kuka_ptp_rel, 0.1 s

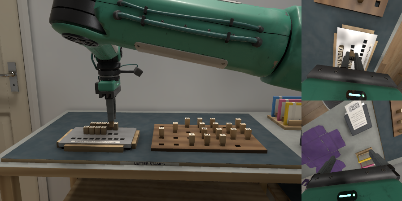R joints 106 8 -87 81 -75 97 -106, 574 64 246, 0 0 -100, 0 100 0, 110. L joints 43 107 -58 86 105 -78 84, 347 777 94, 1 -1 -100, -97 -24 0, 16. Torso joints 575. Base. Camera -357 418 320, 93 30 -22, 30 -95 -1

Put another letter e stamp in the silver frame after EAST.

L: PTP_REL {A1 -0.10, A2 -0.10, A3 -0.58, A4 -0.17, A5 0.09, A6 0.65, A7 -0.24}
L: GRIP(0.0)
